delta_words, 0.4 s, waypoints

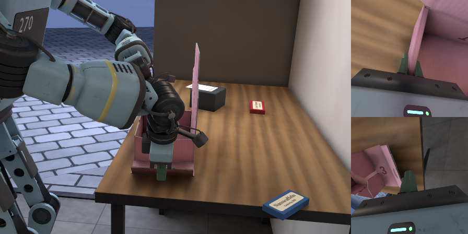R -12 433 862, 0 94 33, -3 33 -94, 0. L -9 457 1273, 48 88 0, 1 0 -100, 9. Base. Camera 480, 2 32 95, 100 -5 0

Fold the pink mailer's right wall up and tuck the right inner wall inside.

R right 2 down 25 away 53 tipaway 8 open 1 L down 7 away 1 tipright 2 close 2 B500500500
